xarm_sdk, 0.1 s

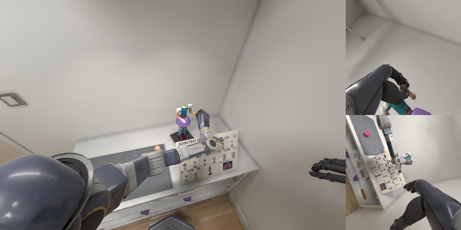R 358 -364 493, 30 -17 -94, 51 86 0, 96, tips 15 -12 123, 21 106 124, 4 106 125, -13 107 122, -28 104 102. L 707 72 319, 71 56 -42, -54 5 -84, 6, tips 14 -33 124, 24 -52 126, 6 -56 125, -10 -43 56, -22 -42 50. Base. Camera 111 28 848, 69 27 -68, 36 -93 0
right.set_servo_cartesian([358.3, -364.1, 493.1, 179.8, 20.0, 149.6])
right.set_gripper_position(850)
right.move_thumb(15.0, -12.1, 123.1)
right.move_index(21.1, 105.7, 124.2)
right.move_middle(4.0, 106.3, 125.3)
right.move_ring(-12.5, 106.7, 121.6)
right.move_little(-28.1, 104.4, 102.2)
left.set_servo_cartesian([707.0, 71.5, 319.4, -116.7, 19.8, -61.3])
left.set_gripper_position(50)
left.move_thumb(14.3, -33.4, 124.3)
left.move_index(23.9, -51.7, 125.7)
left.move_middle(6.0, -56.2, 124.9)
left.move_ring(-10.2, -42.9, 56.0)
left.move_little(-21.9, -41.7, 50.5)
base.move(0.0, 0.0, 0.0)

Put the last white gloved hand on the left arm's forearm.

right.set_servo_cartesian([358.5, -364.6, 492.9, 179.8, 20.0, 149.6])
right.move_thumb(14.9, -12.0, 123.1)
left.set_servo_cartesian([710.9, 76.5, 316.9, -116.8, 19.6, -60.9])
left.set_gripper_position(0)
left.move_thumb(16.7, -44.6, 120.9)
left.move_index(22.5, -45.6, 123.5)
left.move_middle(5.6, -50.6, 122.1)
left.move_ring(-10.6, -42.3, 55.8)
left.move_little(-21.2, -40.9, 51.2)
base.move(-0.1, 0.1, 0.0)
